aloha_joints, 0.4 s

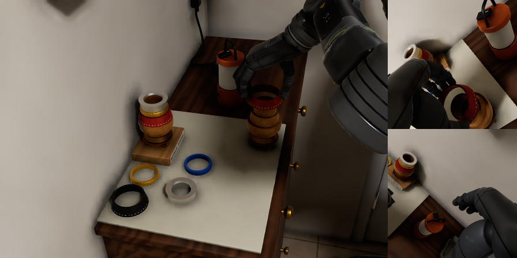R joints 153 42 -91 102 -75 98 -120, 405 -165 306, 0 0 -100, 100 0 0, 96, tips 15 -12 123, 21 106 124, 4 106 125, -13 107 122, -28 104 102. L joints 134 20 -93 113 88 -78 82, 412 -32 135, 0 0 -100, -97 26 0, 58, tips 15 -11 124, 21 -84 125, 4 -85 125, -12 -78 122, -28 -80 109. Torso joints 203. Camera 466 739 622, 10 -79 -60, -99 -9 -5
[2.346, 0.341, -1.630, 1.976, 1.542, -1.357, 1.429, 0.60, 0.015, -0.011, 0.124, 0.021, -0.084, 0.125, 0.004, -0.085, 0.125, -0.012, -0.078, 0.122, -0.028, -0.080, 0.109, 2.667, 0.739, -1.593, 1.773, -1.302, 1.710, -2.091, 1.00, 0.015, -0.012, 0.123, 0.021, 0.106, 0.124, 0.004, 0.106, 0.125, -0.013, 0.107, 0.122, -0.028, 0.104, 0.102, 0.203]

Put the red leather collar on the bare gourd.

[2.333, 0.330, -1.639, 1.979, 1.538, -1.359, 1.436, 0.45, 0.016, -0.029, 0.122, 0.021, -0.073, 0.124, 0.004, -0.078, 0.124, -0.012, -0.078, 0.122, -0.028, -0.080, 0.109, 2.666, 0.739, -1.593, 1.773, -1.302, 1.710, -2.091, 1.00, 0.015, -0.012, 0.123, 0.021, 0.106, 0.124, 0.004, 0.106, 0.125, -0.013, 0.107, 0.122, -0.028, 0.104, 0.102, 0.203]
